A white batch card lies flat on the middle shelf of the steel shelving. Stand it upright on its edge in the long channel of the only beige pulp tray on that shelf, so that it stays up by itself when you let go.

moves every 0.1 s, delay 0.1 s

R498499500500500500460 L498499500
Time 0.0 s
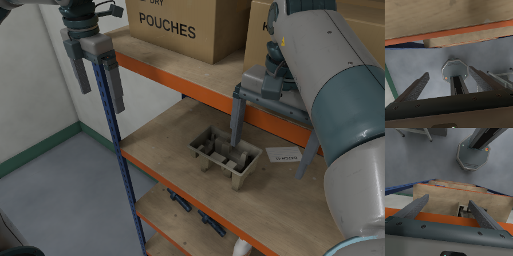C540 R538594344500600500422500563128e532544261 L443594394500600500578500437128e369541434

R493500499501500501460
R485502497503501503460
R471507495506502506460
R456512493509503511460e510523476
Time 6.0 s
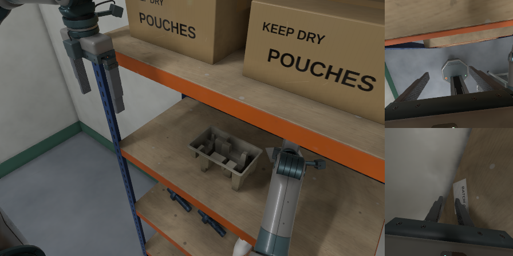C540 R586664426531549582483587454040e531665300 L443594395500600500578500437128e369540434

hold
R498498500
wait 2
R499501501
R500504503
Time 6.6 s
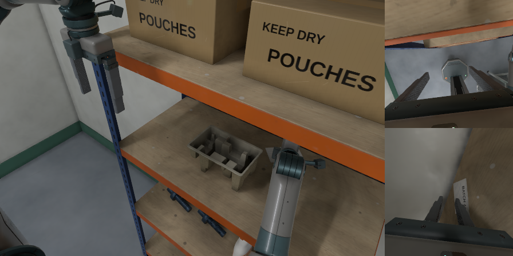C540 R586664426531549582483587454040e531665300 L443594395500600500578500437128e369540434

R501510506
R501514507
R501515505
R500513499
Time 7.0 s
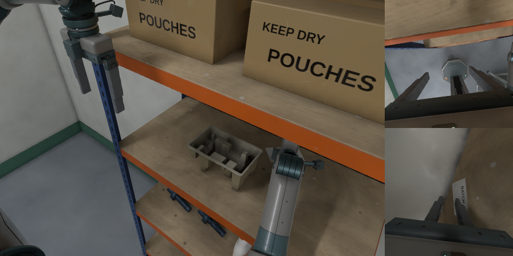C540 R587668428530549582483587454040e530665302 L443594395500600500578500437128e369540434

R497508489500499500500
R494503478500497500500
R491502466500495500500
R489502458499493500500
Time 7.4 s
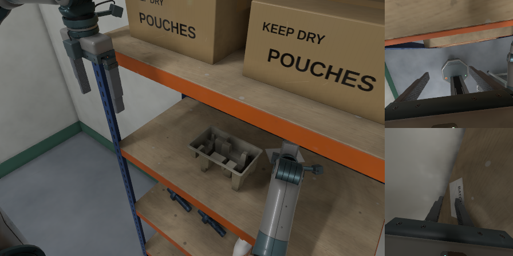C540 R585670422528548583484588455039e531667295 L443593395500600500578500437128e369540434

R487502454499492500500
R485502453499492500500e504503453
R483502453499492500500e502502453
R481502454499491501500e501500453
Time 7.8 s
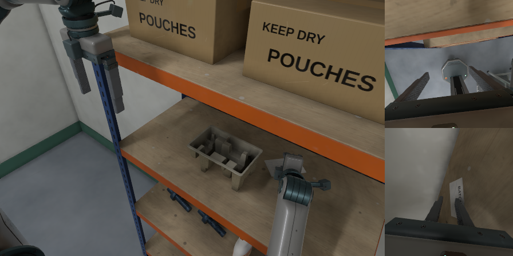C540 R581670409522548585488588454039e532669278 L443594395500600500578500437128e369541434

R480502454499491501500
R479502454499491500500
R477502455498491500500
R475502455498491500500
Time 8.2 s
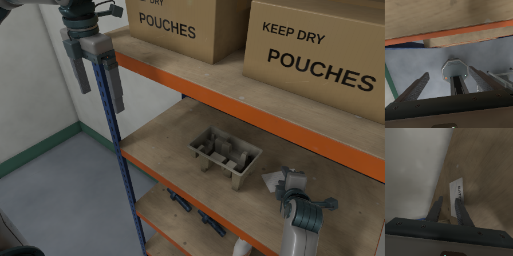C540 R574670391513547587494588453039e532667260 L443594394500600500578500437128e369541434

R474502456498491501500
R473502457499491501500e494490456
R471502458499491501500e492490457
R469502459499491500500e491489458
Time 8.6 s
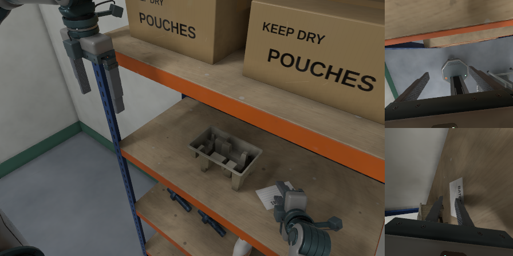C540 R566670376504548588498588452039e530664243 L443594394500600500578500437128e369541434

R467502459498491500500e490487458
R467502460499490500500
R466502462499490500500
R468502466499491500500
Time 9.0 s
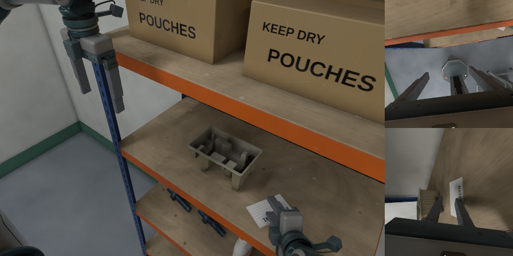C540 R555670362495548588503588452039e526659228 L443593394500600500578500437128e369541434

R473502473498493501500
R479502481499495501500
R487502489
R492502495499498500500
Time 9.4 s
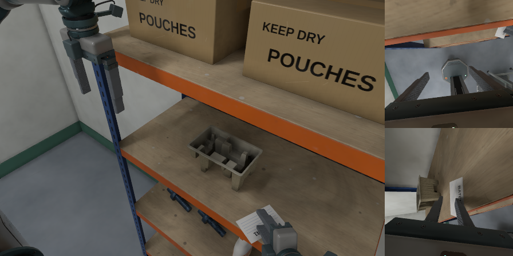C540 R548670355489548587506588453039e522657220 L443594394500600500578500437128e369541434

hold
hold
hold
R498498499
R497495498
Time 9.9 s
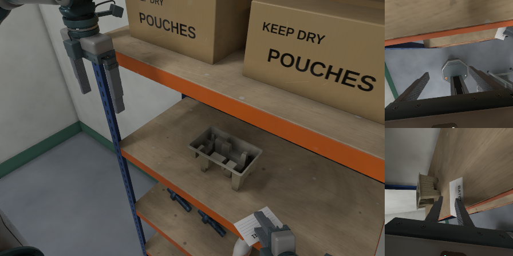C540 R548670355489548587506588452039e522656220 L443594395500600500578500437128e369541434

R495492494501502500500
R491489489504505499500
R486491481507510498500e466522477
R483493474510514498500e448536473
